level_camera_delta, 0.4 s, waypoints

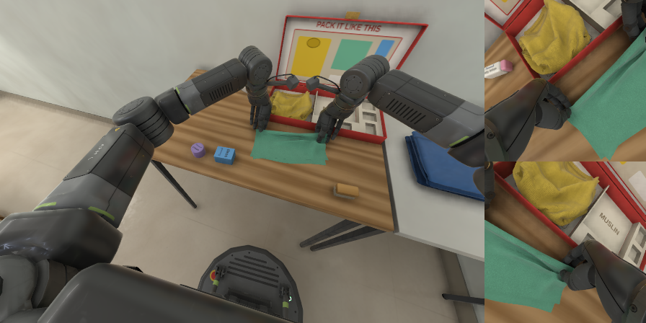R 247 429 370, -14 89 -42, 23 45 86, 0, tips 15 47 121, 23 56 125, 4 56 125, -13 52 121, -28 54 109. L 52 430 427, -13 89 -43, -39 -45 -80, 0, tips 16 -46 121, 21 -59 125, 4 -55 123, -13 -54 121, -28 -56 109. Base. Camera 454, -3 83 55, 100 4 0

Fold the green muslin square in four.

R500494502500500500520t501480504i498508501m500506501r500512500l500512500 L500494502500500500519t499516503i500496501m500492501r500491500l500491500 B501500500
